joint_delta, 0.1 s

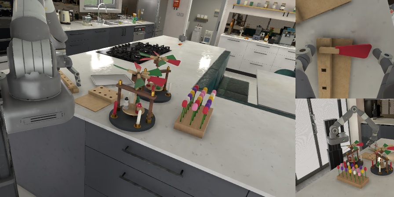R joints -83 47 -17 96 -10 60 -134, 270 478 49, 5 -25 -97, -100 -7 -4, 131, tips 0 -79 176, 30 122 159, 0 76 178, -30 124 157. Torso joints 880. Base. Camera -23 -698 569, 56 71 -43, 82 -56 14

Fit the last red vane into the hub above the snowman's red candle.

R501502502501502494502501t500500500i500503497m500501500r500499501 B500500500
